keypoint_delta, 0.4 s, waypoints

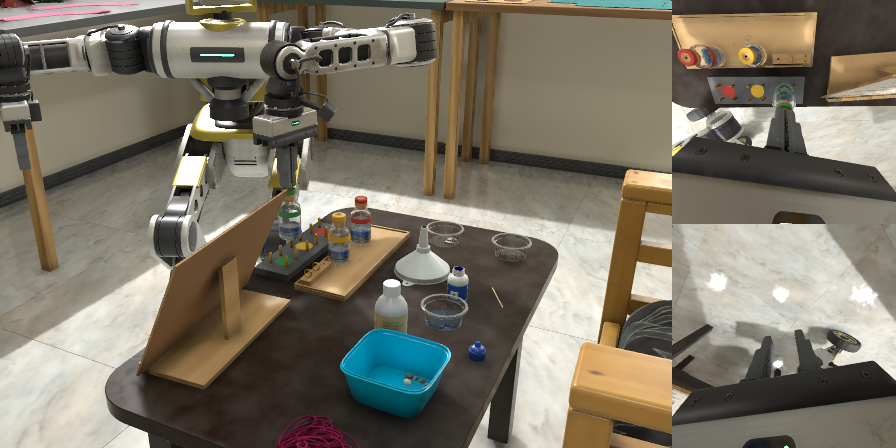R -613 413 1292, -1 100 0, -45 0 90, 30. L -89 410 1157, 0 100 0, -66 0 -75, 2. Base. Camera 586, 0 39 92, 100 1 0

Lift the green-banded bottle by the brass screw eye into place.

R500500500 L469500516502501505497501498 B500500500
